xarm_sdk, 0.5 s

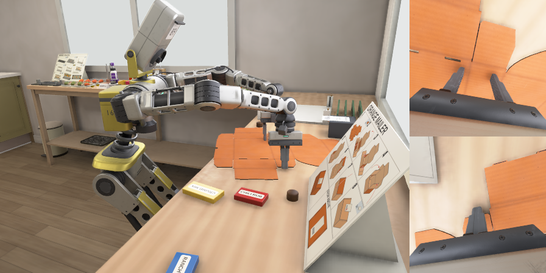R 593 -201 14, 1 -22 -98, -100 -1 -1, 0. L 580 84 16, 0 -9 -100, 100 2 0, 60. Base. Camera 444 -1180 466, -13 94 -33, 99 12 -4
right.set_servo_cartesian([592.8, -200.7, 13.9, -179.7, -12.5, -89.6])
right.set_gripper_position(0)
left.set_servo_cartesian([580.4, 84.2, 15.7, 180.0, 5.1, 91.0])
left.set_gripper_position(463)
base.move(0.0, 0.0, 0.0)

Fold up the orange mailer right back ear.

right.set_servo_cartesian([593.2, -184.0, 49.1, -180.0, -2.2, -89.1])
right.set_gripper_position(4)
left.set_servo_cartesian([580.3, 84.1, 4.6, 180.0, 5.1, 90.9])
left.set_gripper_position(465)
base.move(-0.1, 0.0, 0.0)
